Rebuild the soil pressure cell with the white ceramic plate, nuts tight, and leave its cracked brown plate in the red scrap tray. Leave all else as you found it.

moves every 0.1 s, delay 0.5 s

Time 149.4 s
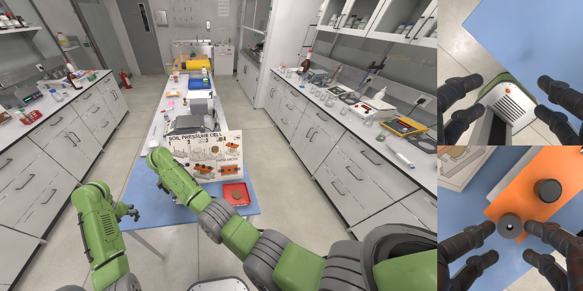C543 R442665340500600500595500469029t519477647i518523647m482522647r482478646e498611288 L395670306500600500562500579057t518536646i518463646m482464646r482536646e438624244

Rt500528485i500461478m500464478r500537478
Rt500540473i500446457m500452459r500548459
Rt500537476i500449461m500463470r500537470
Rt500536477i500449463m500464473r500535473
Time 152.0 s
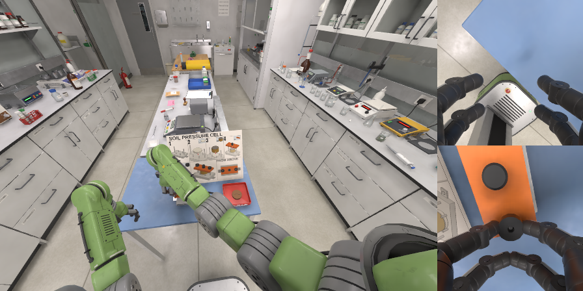C543 R440666346500600500469500405019t519484646i518519646m482504642r482495642e495609292 L395670305500600500562500579057t518536646i518463646m482464646r482536646e439624244

R509499499500546500500t500516494i500475490m500484492r500516492
R506498498500525500500t501500500i500499500m500499500r500501500
R501498498500496500500t500499500i500501500m500501500r500499500
R496498498500467500500t500499499i500501499m500501499r500499499
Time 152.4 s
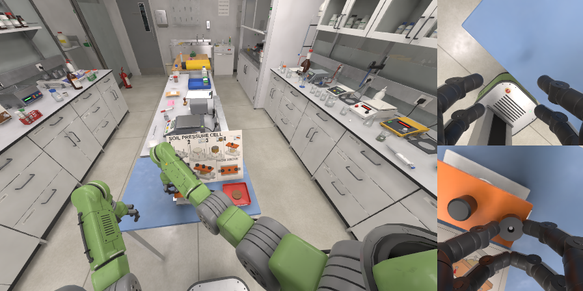C543 R443666349500600500403500474019t518484646i518519646m482504642r482495642e496611293 L395670305500600500562500579057t518536646i518463646m482464646r482536646e439624244

R493498497500449500500t500498499i500500499m500501499r500499499
R492498496500443500500t500498500i500501500m500502500r500498500
R493499494500443500500t500495500i500503500m500510502r500490502
R495499493500443500500m500512503r500488503
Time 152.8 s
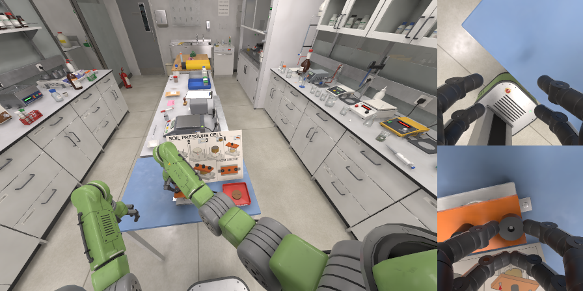C543 R443666349500600500400500493024t519482646i518522647m482507643r482493643e497612293 L395670305500600500562500579057t518536646i518463646m482464646r482536646e438624244

R498499491500443500500t500497500i500501500m500512503r500489503
R499499490500444500500t500500501i500499500m500508502r500493502
R501500490500444500500r500496502
R502499491500443500500m500502501r500497501
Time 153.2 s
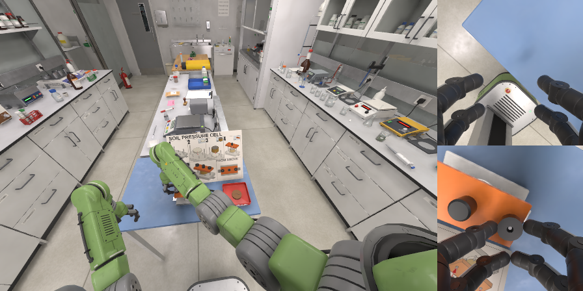C543 R440665347500600500430500428028t519479646i518523646m482510643r482490643e495609293 L395670305500600500562500579057t518536646i518463646m482464646r482536646e438624244

R504499491500443500500m500501501
R506499492500443500500m500501501
R508500493500443500500t500505500i500496500m500496500r500504500
R509501494500444500500m500495500
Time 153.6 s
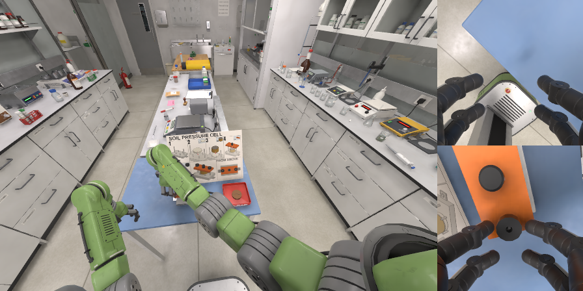C543 R439665344500600500508500400031t519476647i518523646m482522646r482479646e495610291 L395670305500600500562500579057t518536646i518463646m482464646r482536646e438624244

R507501496500457500500t500505500i500496500m500495500r500504500
R504500497500479500500t500500499i500496500m500495500r500505500
Ri500501500m500496500
Rt500512496i500487495m500487495r500513495
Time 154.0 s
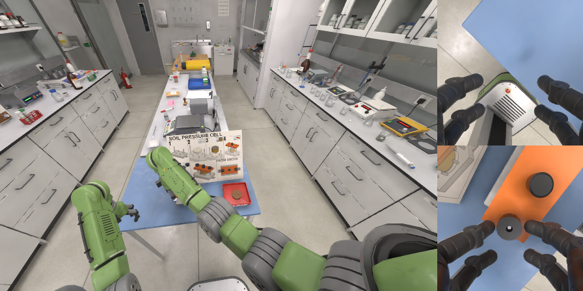C543 R441665341500600500581500441028t519478647i518522646m482522647r482478646e497611288 L395670306500600500562500579057t518536646i518463646m482464646r482536646e438624244

R501499499500500500500t500531485i500462478m500464477r500536478
Rt500544471i500447456m500451456r500549457
Rt500545467i500445450m500457458r500543459
R500498500500509500500t499543470i500446454m500459464r500540464
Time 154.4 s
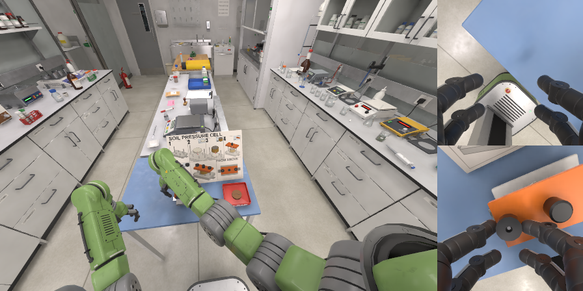C543 R443666340500600501597500477025t519479646i518519646m482515646r482484646e499612287 L395670306500600500562500579057t518536646i518463646m482464646r482536646e438624244

R499498500500523500500t499542471i500446455m500460465r500540466
R497498501500533500500
R497498502500537500500i500447456
R497498502500538501500t501541472m500461466r500539466
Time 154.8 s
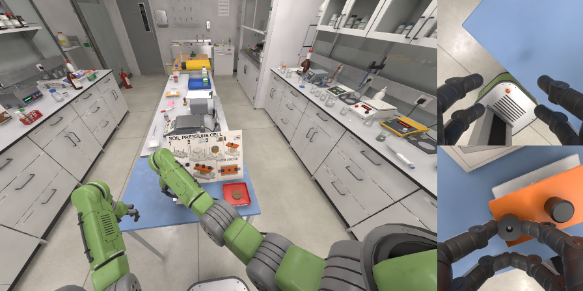C543 R443666340500600500597500477019t519483645i518517645m482504640r482495640e499612287 L395670305500600500562500579057t518536646i518463646m482464646r482536646e439624244

R498498503501539501500
R498498503501540500500i500447457r500539467
R499498504500540500500t500541473m500461467
R500498504500539500500
